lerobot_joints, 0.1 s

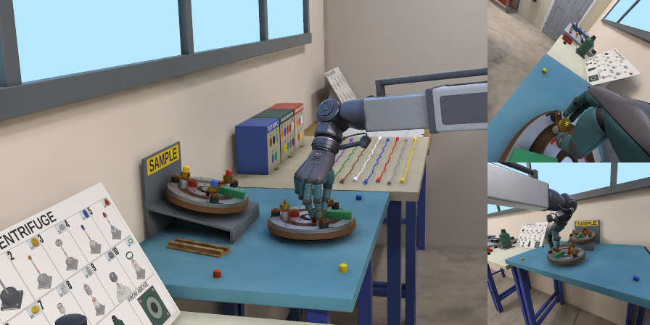R joints 23 83 137 37 -87 -100, 634 -131 925, 2 -1 -100, 29 96 -1, 28, tips 15 26 122, 23 69 123, 6 69 123, -8 31 78, -18 32 71. Torso joints 700. Base. Camera 369 1379 1369, 28 -94 -21, -96 -27 -4
{"j1.pos": 23.0, "j2.pos": 83.0, "j3.pos": 137.1, "j4.pos": 36.5, "j5.pos": -87.3, "j6.pos": -99.7, "grip.pos": 30, "thumb_x.pos": 14.9, "thumb_y.pos": 26.1, "thumb_z.pos": 121.9, "index_x.pos": 23.2, "index_y.pos": 69.2, "index_z.pos": 122.6, "middle_x.pos": 6.1, "middle_y.pos": 69.3, "middle_z.pos": 122.8, "ring_x.pos": -8.4, "ring_y.pos": 31.4, "ring_z.pos": 78.4, "little_x.pos": -18.4, "little_y.pos": 32.0, "little_z.pos": 70.6, "t1.pos": 700.5, "forward.pos": 0.0, "left.pos": 0.0, "turn_left.pos": 0.0}

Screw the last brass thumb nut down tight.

{"j1.pos": 21.0, "j2.pos": 83.5, "j3.pos": 184.9, "j4.pos": 31.9, "j5.pos": -102.2, "j6.pos": -118.8, "grip.pos": 31, "thumb_x.pos": 15.1, "thumb_y.pos": 25.7, "thumb_z.pos": 121.8, "index_x.pos": 23.3, "index_y.pos": 69.4, "index_z.pos": 123.0, "middle_x.pos": 6.2, "middle_y.pos": 69.9, "middle_z.pos": 123.0, "ring_x.pos": -8.4, "ring_y.pos": 31.2, "ring_z.pos": 78.0, "little_x.pos": -17.6, "little_y.pos": 32.5, "little_z.pos": 70.4, "t1.pos": 700.5, "forward.pos": 0.1, "left.pos": 0.1, "turn_left.pos": 0.0}
